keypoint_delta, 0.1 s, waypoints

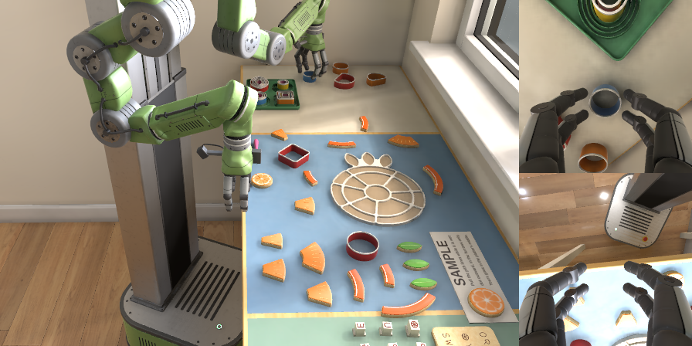R -38 757 924, 0 100 0, 5 0 100, 53, tips 18 -34 146, 18 35 146, -18 35 146, -18 -35 147. L 199 793 1694, 0 100 -1, -64 1 77, 51, tips 18 33 147, 18 -34 147, -18 -34 147, -18 34 147. Base. Camera 825, 1 60 80, 100 -2 0

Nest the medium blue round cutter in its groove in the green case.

R500500500501499495501499504t500501500i500500500m500499500r500500500 L500506501503499493495500505t500499500i500502500m500502500r500498500 B500500500
